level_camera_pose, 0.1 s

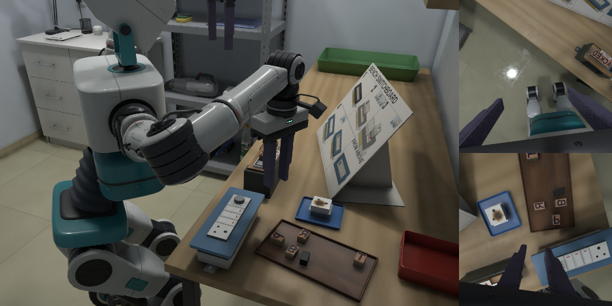R 111 466 718, 0 100 1, -78 1 -63, 36. L -27 256 1166, 0 100 0, 38 0 -93, 128. Base. Camera 595, 0 49 87, 100 -1 0
R528617430500600501422501437036 L493564541500600500538500407128 B500500500

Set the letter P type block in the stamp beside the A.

R528617424500600500406500465036
